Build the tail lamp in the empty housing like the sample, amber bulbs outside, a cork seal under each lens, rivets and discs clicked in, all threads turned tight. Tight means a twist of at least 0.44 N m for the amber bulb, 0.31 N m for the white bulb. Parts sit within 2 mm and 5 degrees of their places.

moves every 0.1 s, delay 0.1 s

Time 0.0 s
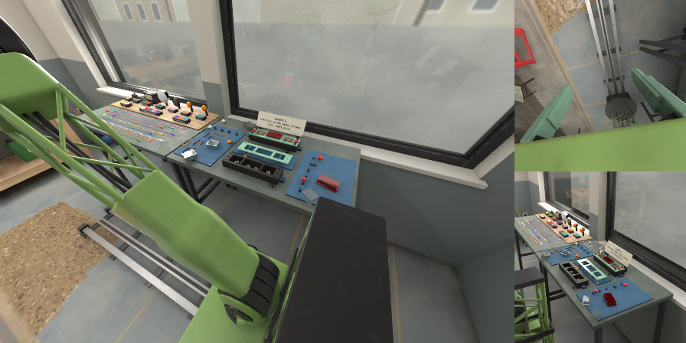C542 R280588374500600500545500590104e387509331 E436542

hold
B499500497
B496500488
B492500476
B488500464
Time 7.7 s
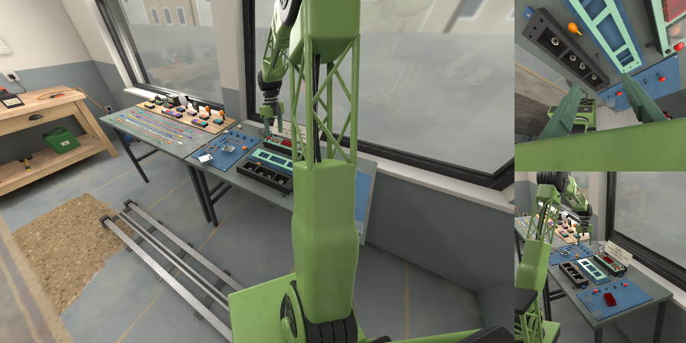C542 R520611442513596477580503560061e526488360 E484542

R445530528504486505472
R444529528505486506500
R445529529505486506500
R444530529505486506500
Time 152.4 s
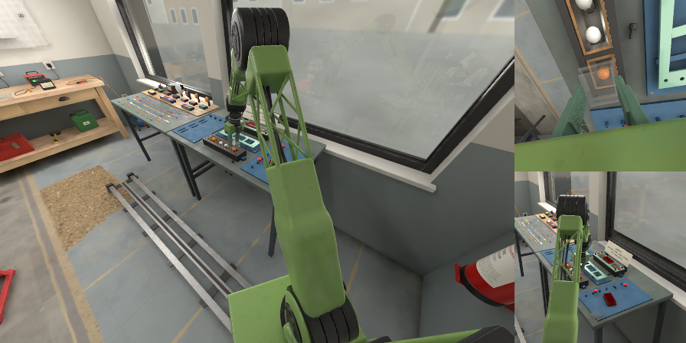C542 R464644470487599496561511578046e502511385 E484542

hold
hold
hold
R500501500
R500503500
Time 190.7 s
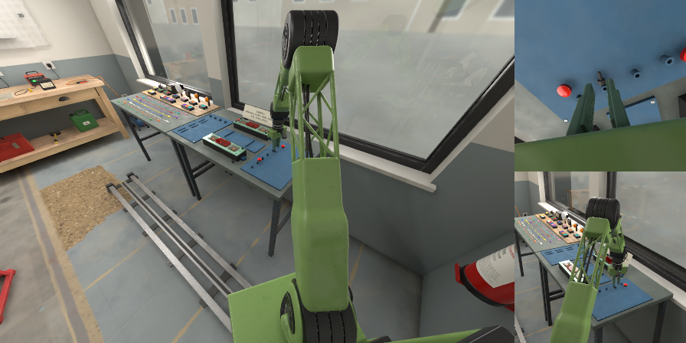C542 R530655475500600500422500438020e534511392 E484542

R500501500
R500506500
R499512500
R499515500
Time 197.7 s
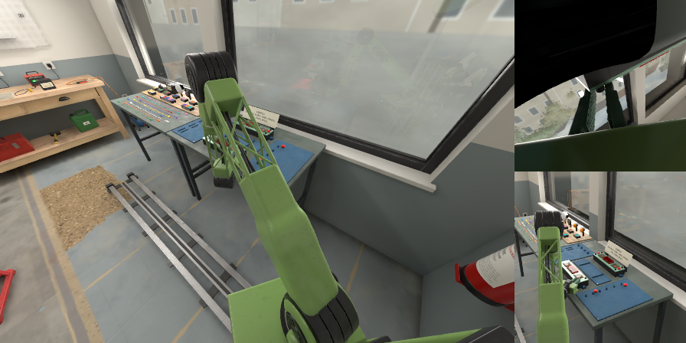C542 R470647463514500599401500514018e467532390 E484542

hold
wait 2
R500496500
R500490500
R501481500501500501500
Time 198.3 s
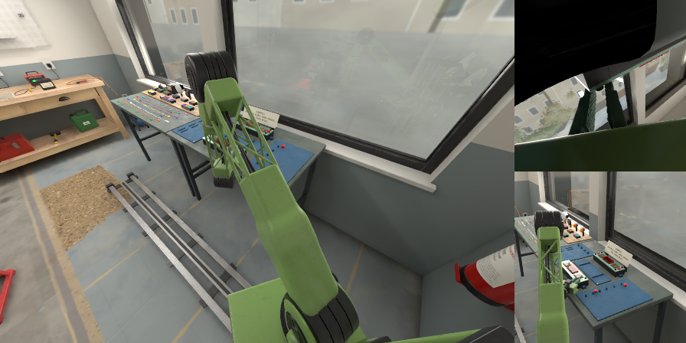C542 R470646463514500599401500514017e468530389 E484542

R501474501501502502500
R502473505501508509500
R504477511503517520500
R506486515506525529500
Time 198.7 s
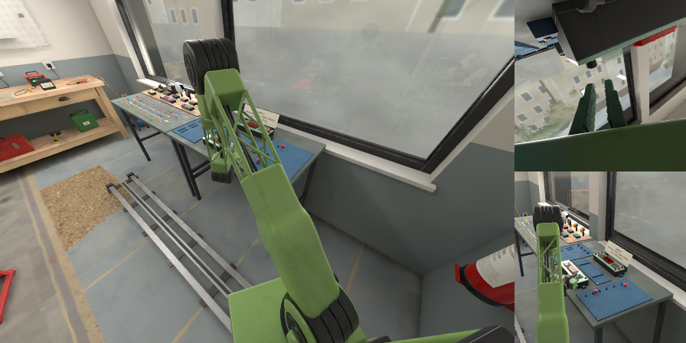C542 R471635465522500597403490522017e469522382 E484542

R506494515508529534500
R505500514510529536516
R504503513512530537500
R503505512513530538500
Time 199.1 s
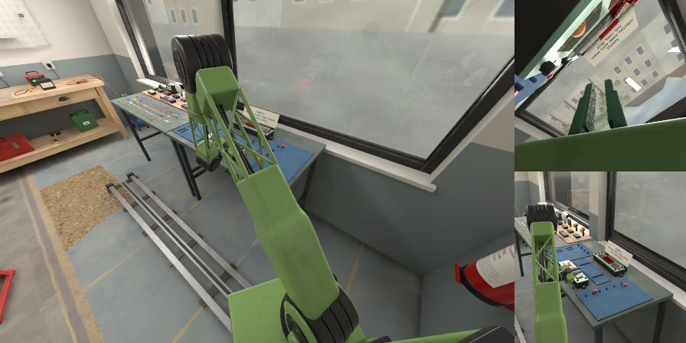C542 R473633470554507584430448550020e465522379 E484542

R502507511513530537500
R501507510514530537500
R499508510514530536500
R498507510514531536500
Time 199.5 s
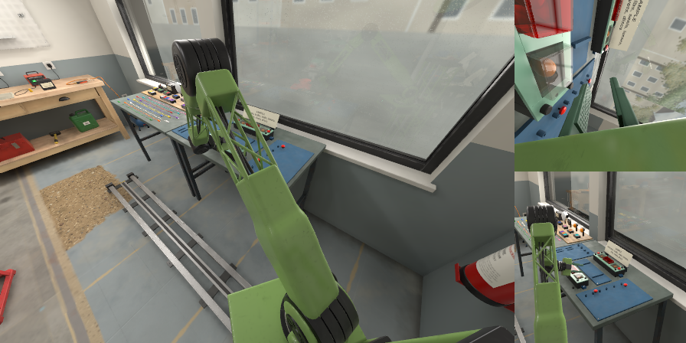C542 R474635475576530557494415553033e465524381 E484542

R496509511514531535500
R496508511514532534500
R494508510513533534500
R494507511512535533500
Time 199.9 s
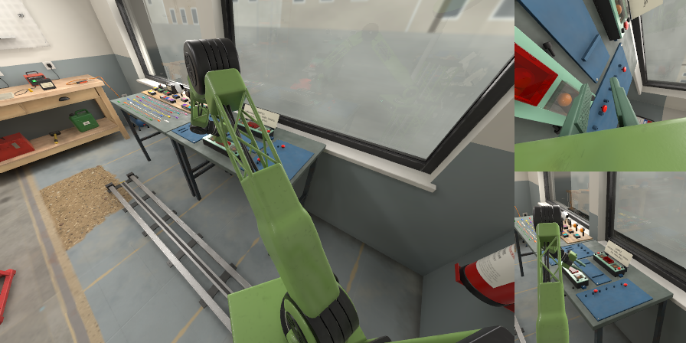C542 R473639480573561531557421521033e471524385 E484542

R492507512510535532500
R491508512509535531500
R491507512508536529500
R491507512506536528500
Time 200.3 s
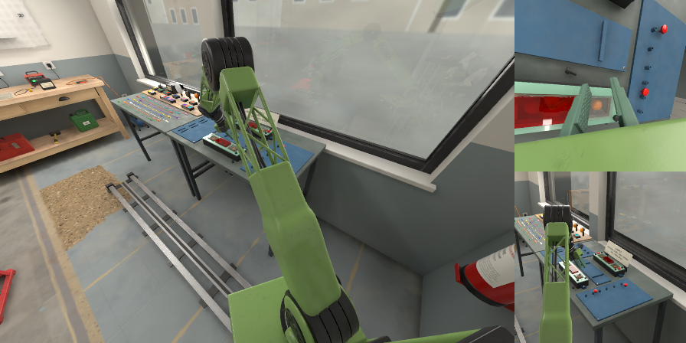C542 R469642485547587511586457471033e482524390 E484542

R491509513504535526500
R492512512502533524500
R492518512501530521500
R495521509500522515500
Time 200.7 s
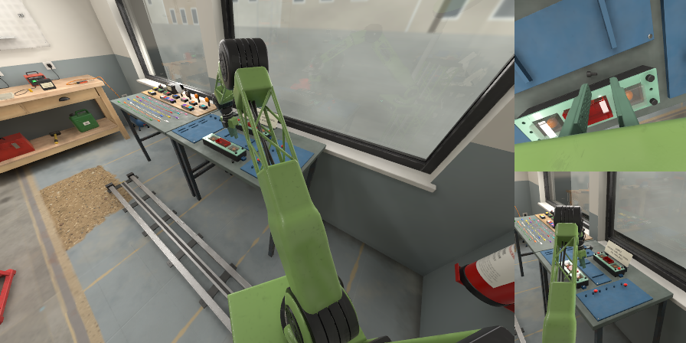C542 R464646491510599501564494423033e494526398 E484542

R498523503500511508500
R499522499
R500516499
R501510500
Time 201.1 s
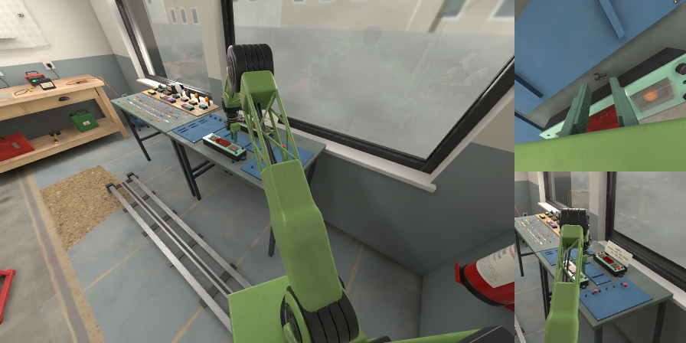C542 R463655493500600500552500414033e495530401 E484542

hold
R500500499
hold
hold
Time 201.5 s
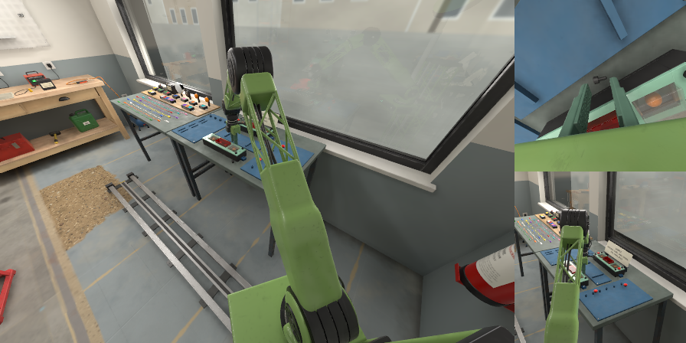C542 R463657493500600500552500414033e495530401 E484542

R500506500
R500513500
R500517501
R500516500
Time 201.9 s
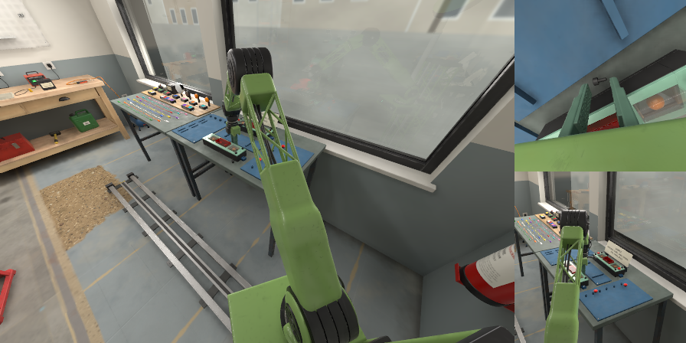C542 R463659493500600500552500414033e495531402 E484542

R500513500
R500509500
R500504500
hold
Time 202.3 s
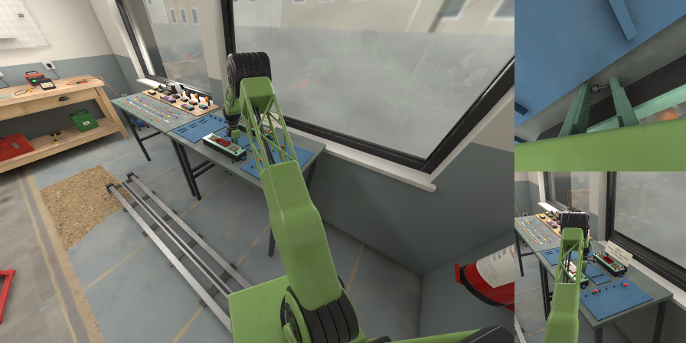C542 R463665493500600500552500415033e494534404 E484542

R500500500500500500485
hold
hold
hold
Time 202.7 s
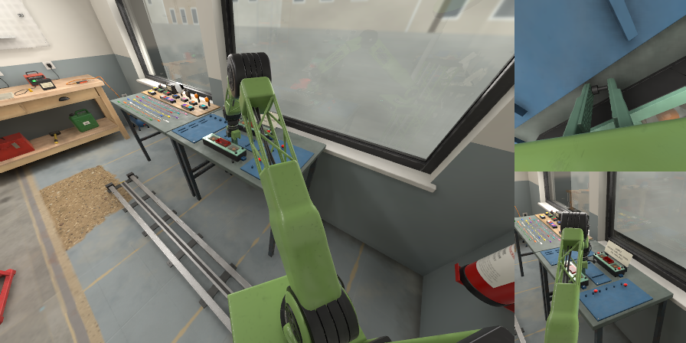C542 R463665493500600500552500415024e494534404 E484542

hold
hold
R500497500500500500490
R500494500
R500491500
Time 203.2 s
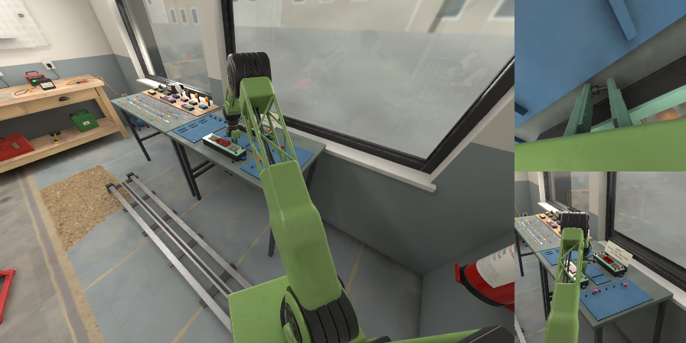C542 R463664493500600500552500415024e494534404 E484542

R501490501500498500500
R504491506500487500500
R508494512500476500500
R511499517500468500500
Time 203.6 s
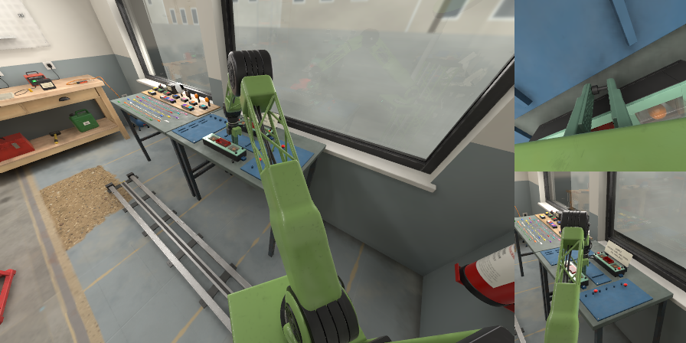C542 R465660495500600500567500426024e495533404 E484542

R513502519500463500500
R513503520500463500500
R512503518500465500500
R509502514500474500500
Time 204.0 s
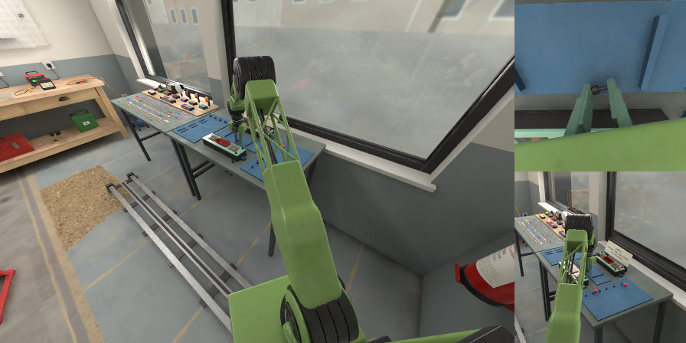C542 R470661503500600500593500464024e498537408 E484542

R506501509500483500500
R502500504501492500500
hold
hold
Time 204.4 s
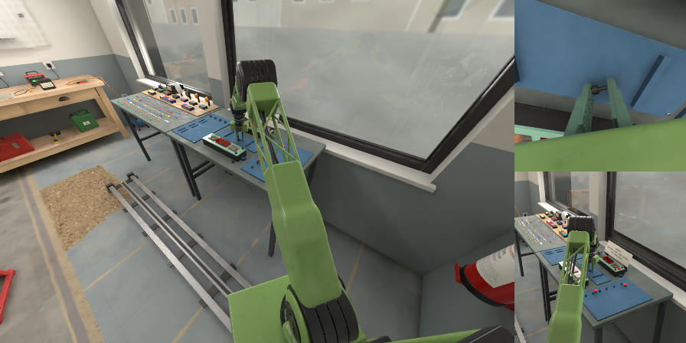C542 R472661506500600500599500485024e500540410 E484542

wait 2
R500502499
R500504499
R500504500
R500503500499499500500
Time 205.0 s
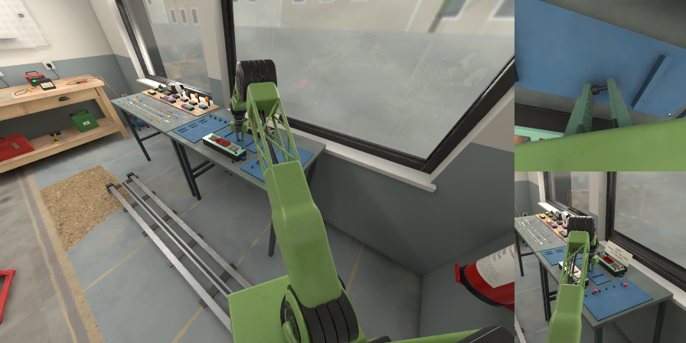C542 R472662506500600500599500485024e499540410 E484542

hold
R500501500500500500500
hold
hold
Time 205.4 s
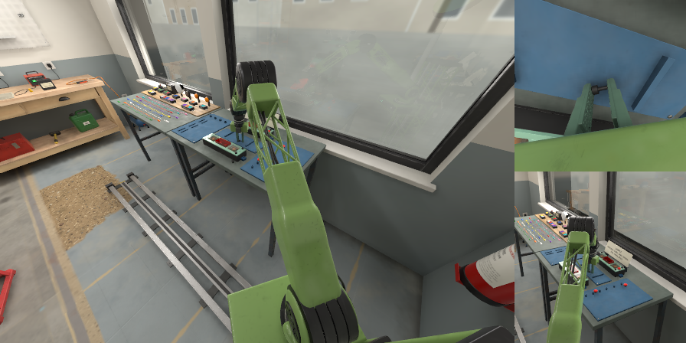C542 R472663506500600500599500486024e499540411 E484542

R500500500500500500510
R500500500500500500509
hold
hold
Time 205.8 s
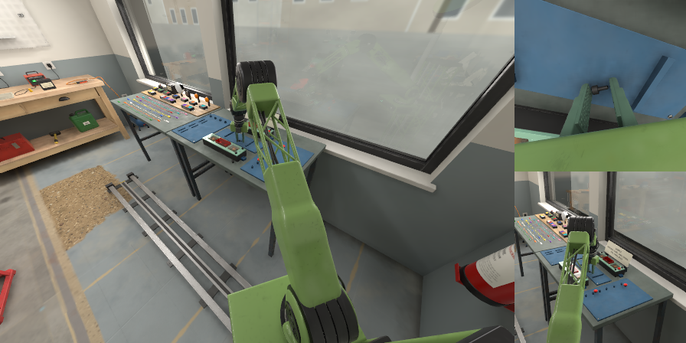C542 R472663506500600500599500486033e499540411 E484542

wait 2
R500499500
R501497500
R500493500
R500489500500501499500
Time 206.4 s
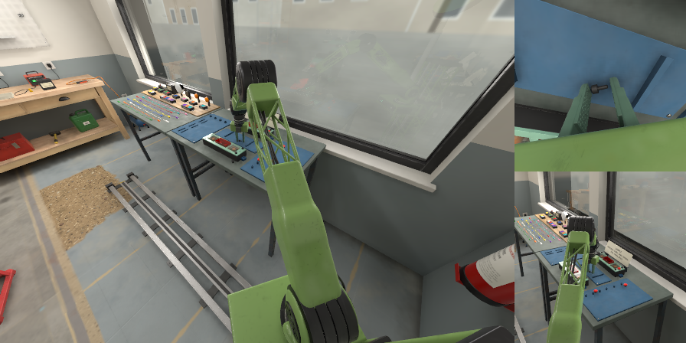C542 R472661506500600500599500486033e500540410 E484542

R499489500499507497500
R498491500498519492500
R497495500498527488488
R497497500500530486500
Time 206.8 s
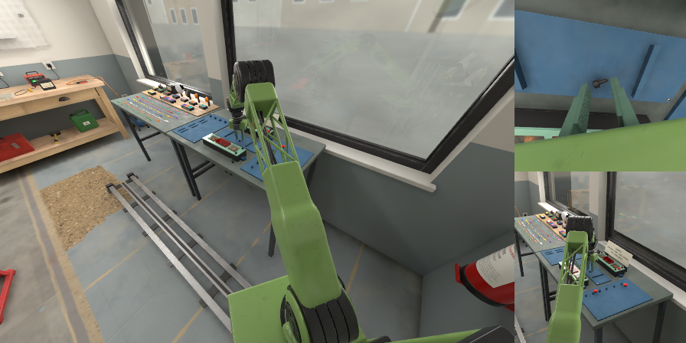C542 R471658506508600497594492468033e498540410 E484542

R498499500502530485500
R497499500504531484500
R498498501506531483500
R498498500508531483500
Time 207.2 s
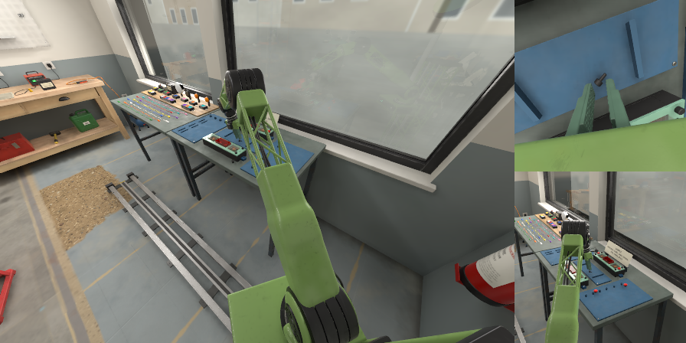C542 R470657506527596493566476429021e490546411 E484542

R498498500511531482500
R498498501513531481500
R497498501515530481500
R498497501518529481500
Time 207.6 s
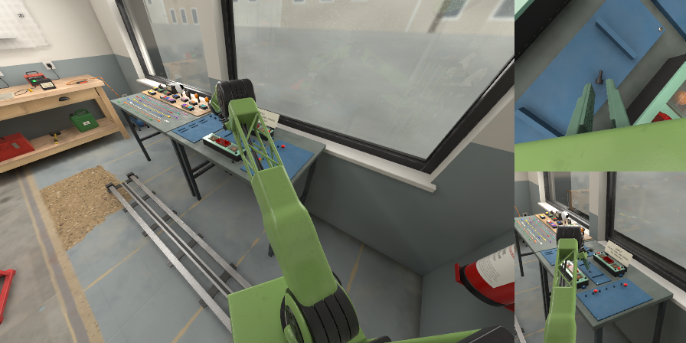C542 R469656506551586491515481403021e479557413 E484542

R497497500516524483500
R498499501512517488500
R500500501507509493500
R500498500503503497500
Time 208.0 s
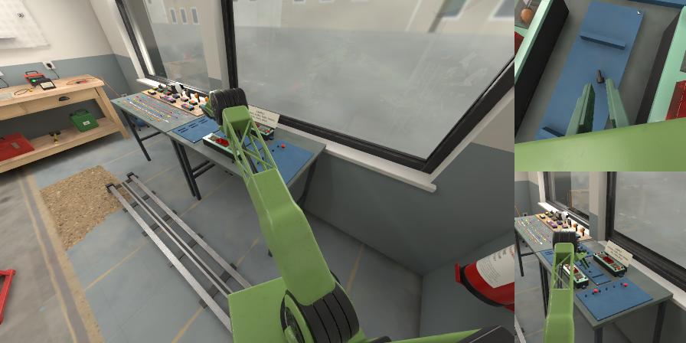C542 R469655506563577491487498401021e474563414 E484542

hold
hold
hold
R504505499
R509510498
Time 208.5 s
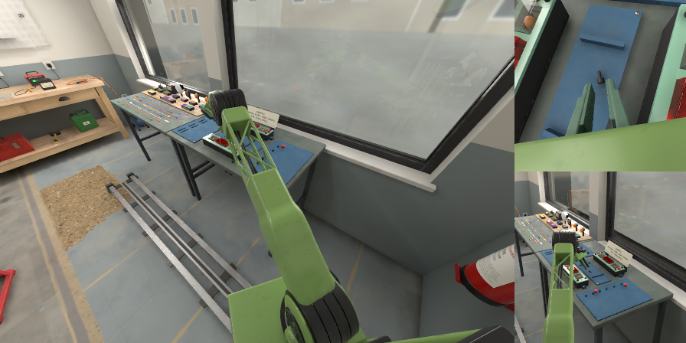C542 R469655506564576491486500401021e474564415 E484542

R511513498
R510512499
R508509499
R506507500
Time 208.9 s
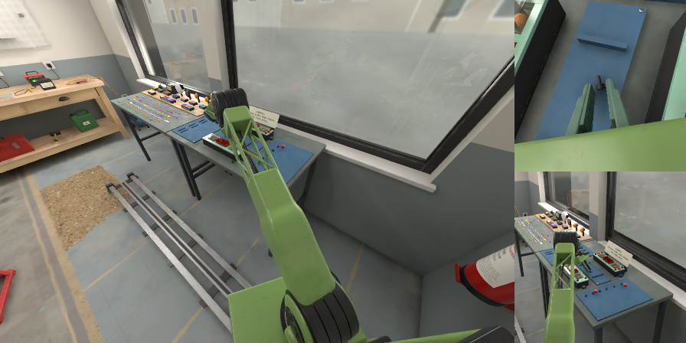C542 R473660506564576491486500401021e475564415 E484542

R503503500
hold
R502502500500500500490
R502502500500500500490
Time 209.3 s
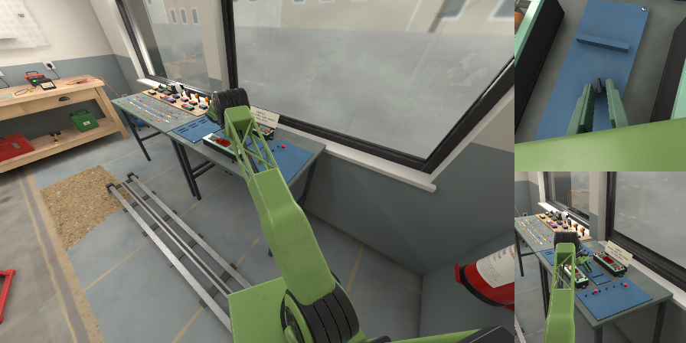C542 R474661506564577491486500401020e476563416 E484542

R502502500500500500490
R501501500500500500495
hold
hold
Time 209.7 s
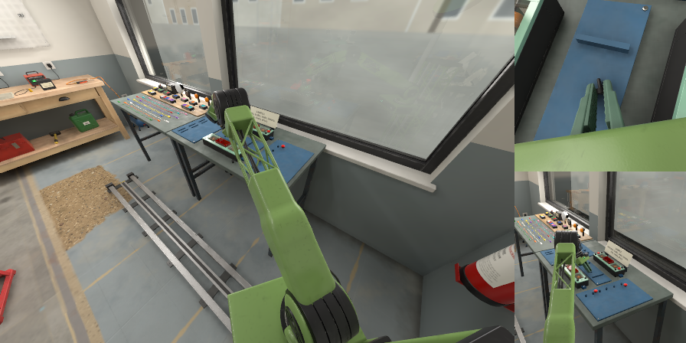C542 R474661506564577491486500401013e476563416 E484542

R501501500500500500490
hold
hold
R500489500
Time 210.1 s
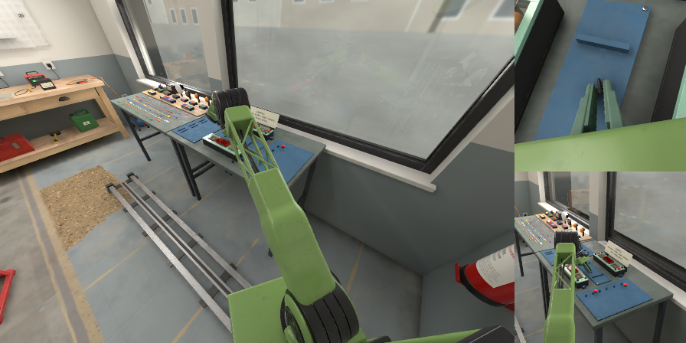C542 R474661506564577491486500401012e476563416 E484542

R497478500499500502500
R483473497497499516500
R466477496494497530500
R457482495495497537500
